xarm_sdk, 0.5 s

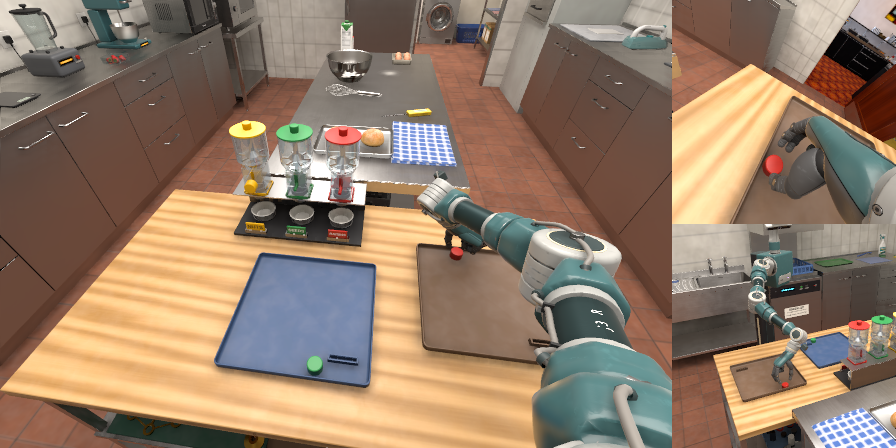R 551 -588 53, 16 -10 -98, -51 -86 0, 41, tips 15 19 125, 23 75 125, 6 75 125, -10 40 66, -21 39 59. Base. Head -23 42. Camera 131 -39 677, 68 -29 -67, -39 -92 0
arm.set_servo_cartesian([550.6, -588.3, 53.1, 179.9, -10.9, -30.6])
arm.set_gripper_position(363)
arm.move_thumb(15.0, 18.9, 124.5)
arm.move_index(23.4, 74.9, 125.3)
arm.move_middle(5.7, 74.9, 125.1)
arm.move_ring(-9.6, 39.9, 65.9)
arm.move_little(-21.4, 38.9, 59.5)
base.move(0.0, 0.0, 0.0)
head.move(-23.2, 41.9)

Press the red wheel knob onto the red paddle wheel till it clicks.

arm.set_servo_cartesian([549.2, -588.9, 22.7, 180.0, -10.9, -31.1])
arm.set_gripper_position(287)
arm.move_thumb(15.0, 24.9, 124.5)
arm.move_index(23.4, 69.9, 125.3)
arm.move_middle(6.8, 69.8, 125.1)
arm.move_ring(-9.6, 39.9, 66.0)
arm.move_little(-20.9, 39.0, 59.1)
base.move(0.1, 0.0, 0.0)
head.move(-23.3, 41.9)
